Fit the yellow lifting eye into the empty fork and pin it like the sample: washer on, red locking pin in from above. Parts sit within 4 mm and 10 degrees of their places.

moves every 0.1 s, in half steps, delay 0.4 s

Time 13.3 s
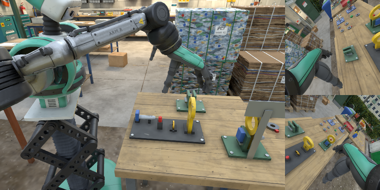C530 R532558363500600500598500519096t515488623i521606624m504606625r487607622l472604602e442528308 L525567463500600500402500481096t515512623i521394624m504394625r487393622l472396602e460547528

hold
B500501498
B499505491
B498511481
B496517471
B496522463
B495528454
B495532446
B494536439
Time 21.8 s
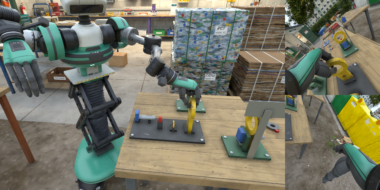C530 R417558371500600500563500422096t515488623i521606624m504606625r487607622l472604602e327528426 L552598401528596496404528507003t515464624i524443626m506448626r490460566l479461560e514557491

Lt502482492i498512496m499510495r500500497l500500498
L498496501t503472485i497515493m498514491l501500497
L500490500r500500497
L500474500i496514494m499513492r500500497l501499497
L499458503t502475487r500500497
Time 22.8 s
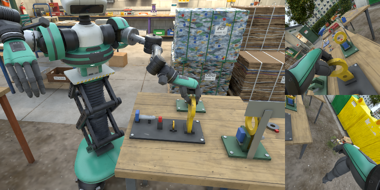C530 R418558371500600500563500422096t515488623i521606624m504606625r487607622l472604602e327528426 L552595401528596497404528507000t516455622i523447625m505454623r490460561l479460555e514556491

L528474576498516501500m498511493l500499499e557494587
L527484579498516501500r500499499l500499499e551500597
L527490579501518502500t501475487r500499499e542502598
L523492572501516502500r500499499e531502586
L520492562500512500500r499498499e522500573
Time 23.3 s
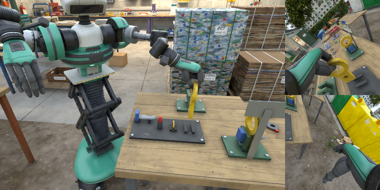C530 R418558371500600500563500422096t515488623i521606624m504606625r487607622l472604602e327528426 L556583412528596494405529515000t517455623i523448625m507454624r490459557l478460552e525551503

L514494547500510500500e514498559
L511492533500508500500e509498545
L506492519e505498525
L501492511501502502500e502498512
Le500498504
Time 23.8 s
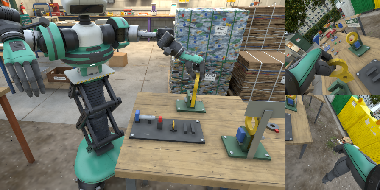C530 R418558371500600500563500422096t515488623i521606624m504606625r487607622l472604602e327528426 L563582430527596490408529528000t516455623i523448625m506454624r490458556l478459551e535552527

L497490504500500500500
hold
hold
hold
hold
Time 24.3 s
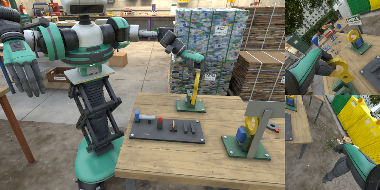C530 R418558371500600500563500422096t515488623i521606624m504606625r487607622l472604602e327528426 L565582435526596489409528532000t516455623i523448625m506454624r490457556l478458551e536552533

hold
hold
L494490501
Lt501476487
hold
